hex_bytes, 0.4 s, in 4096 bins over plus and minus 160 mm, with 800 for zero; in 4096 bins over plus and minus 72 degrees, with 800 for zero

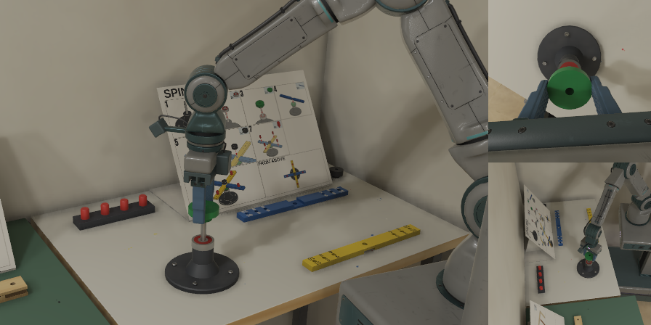R -48 506 1041, 0 100 1, 18 -1 98, 53. Camera 641, 2 37 93, 100 -5 0

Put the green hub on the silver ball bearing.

7FD7FE87E8008008009A9
